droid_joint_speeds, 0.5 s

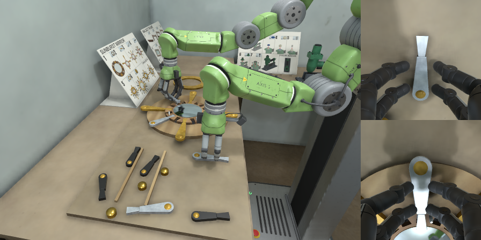R joints -12 25 26 43 142 115 -72, 600 -91 865, -1 0 -100, -71 -71 0, 19, tips 18 -17 146, 18 18 145, -18 14 145, -18 -13 145. L joints 13 -16 28 97 53 -138 -50, 397 267 855, 0 0 -100, 0 100 0, 31, tips 19 24 147, 18 -23 147, -18 -23 146, -18 24 146. Torso joints 780. Base. Camera 398 822 1304, 15 -84 -52, -98 -17 0

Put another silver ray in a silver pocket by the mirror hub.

[0.00, 0.01, -0.02, 0.00, 0.03, -0.05, 0.00, 0.97, 0.000, 0.000, 0.000, 0.000, 0.000, 0.000, 0.000, 0.000, 0.000, 0.000, 0.000, 0.000, 0.00, 0.04, -0.07, -0.03, -0.08, 0.11, -0.08, 0.75, 0.000, 0.000, 0.000, 0.000, 0.000, 0.000, 0.000, 0.000, 0.000, 0.000, 0.000, 0.000, 0.000, 0.000, 0.000, 0.000]
